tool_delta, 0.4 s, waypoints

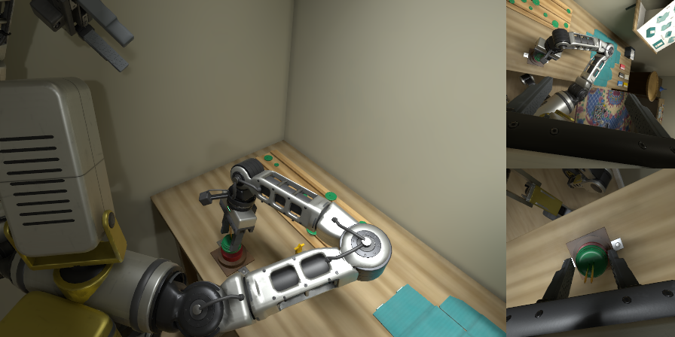R -61 668 514, -24 97 -11, -42 0 91, 52. L -203 173 486, 68 70 -19, 42 -59 -69, 110. Base. Camera 754, 0 64 77, 100 0 0

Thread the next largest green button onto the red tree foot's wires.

R509499426500499500500 L500500500 B500500500
